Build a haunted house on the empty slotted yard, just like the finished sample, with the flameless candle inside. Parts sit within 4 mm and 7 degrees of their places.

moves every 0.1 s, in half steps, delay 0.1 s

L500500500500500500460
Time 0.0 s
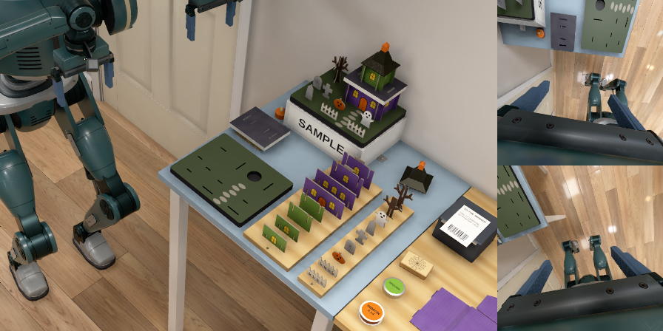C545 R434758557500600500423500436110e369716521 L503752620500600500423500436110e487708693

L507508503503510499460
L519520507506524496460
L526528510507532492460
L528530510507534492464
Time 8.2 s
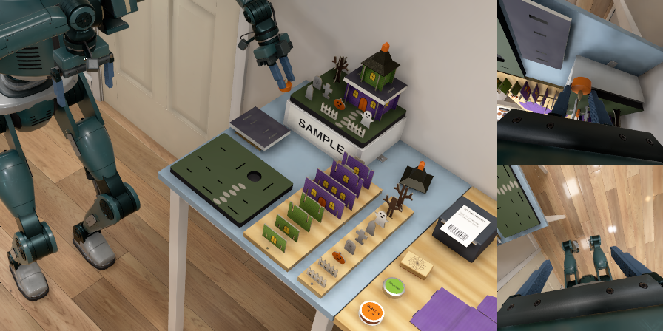C545 R434758557500600500423500436110e369716521 L558799633546582466558501581034e490746713

L476504414502476501500
L474532405500474500500
L473538407500474500500
L471538406500476500500
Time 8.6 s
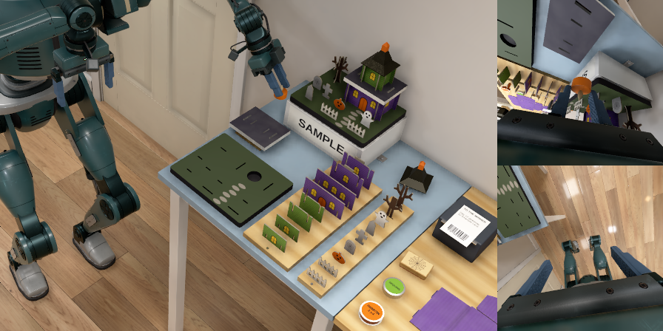C545 R434758557500600500423500436110e369716521 L553797616551582475543501590034e501756701

L473536407500476500500e543552396
L472538409500474500500
L472538409501474498500
L472540409500474500500e514538383
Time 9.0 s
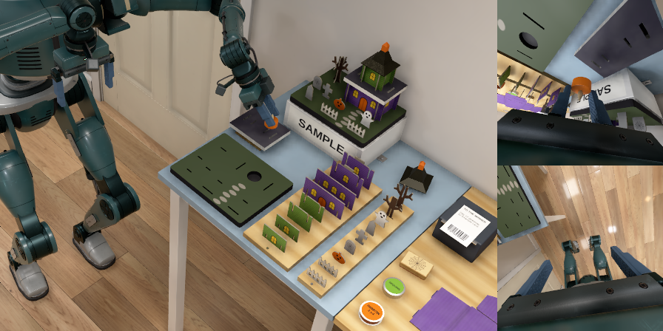C545 R434758557500600500423500436110e369716521 L547805595555582486525501597034e511768678

L472538409500476500500e505528384
L474538416500478500500
L475540424500480500500
L482536446498484499500
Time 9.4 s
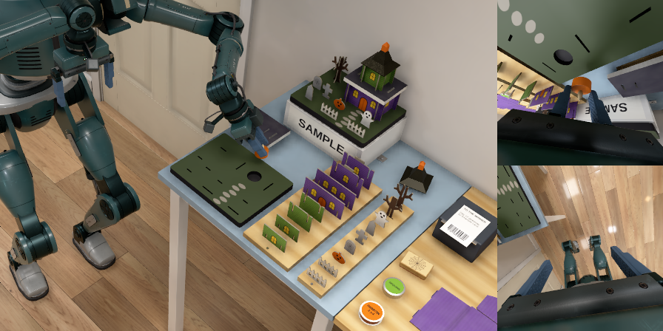C545 R434758557500600500423500436110e369716521 L541813576557582496506500600034e512775653

L488530468498490499500
L494520487
hold
hold
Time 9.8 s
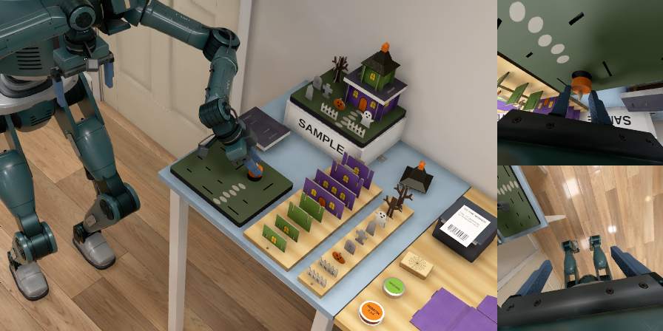C545 R434758557500600500423500436110e369716521 L539820567557582501498501600034e510779642

hold
L501504498
L499508497501500498500
L499512497
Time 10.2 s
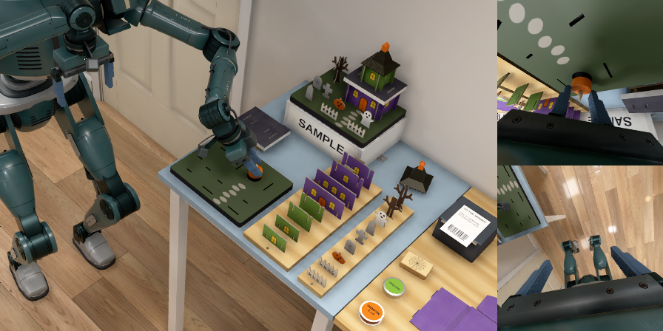C545 R434758557500600500423500436110e369716521 L539820567557582501498501600034e510779642

L498514499
L500518500
L500520500
L500514500
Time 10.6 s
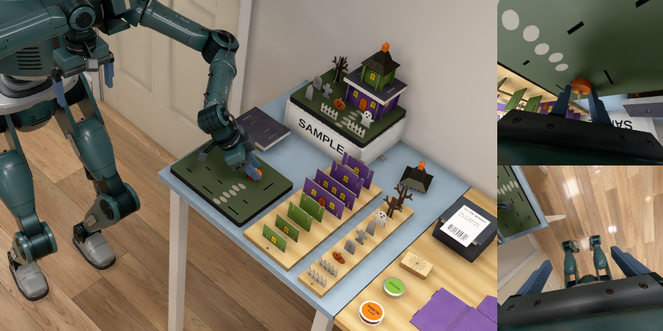C545 R434758557500600500423500436110e369716521 L538824567558582501498500600034e509781642

hold
hold
L500500500500502500514
hold
L500500500500500500500
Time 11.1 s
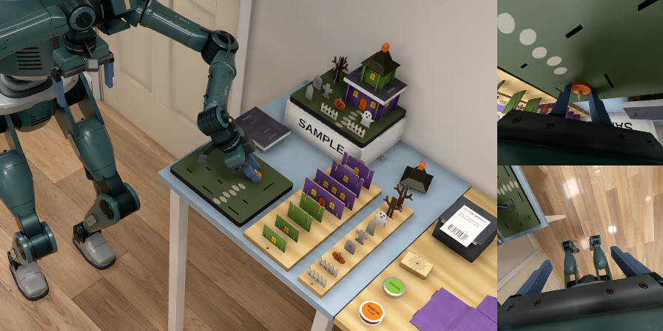C545 R434758557500600500423500436110e369716521 L538825567558581501498500600034e509781642

hold
hold
hold
L500488500
L500468500
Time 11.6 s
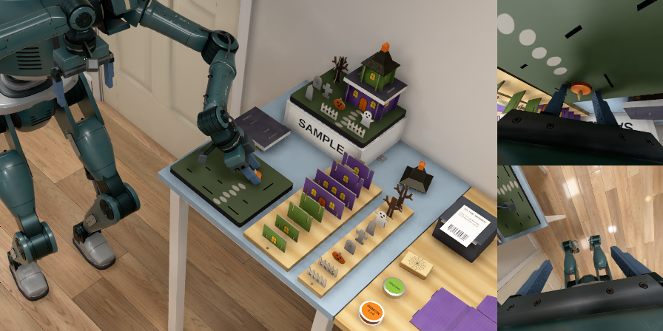C545 R434758557500600500423500436110e369716521 L538825567558581501498500600048e509781642

L499452504497494503500
L495448509495484507500
L491452512494476511500
L489458513491470514500
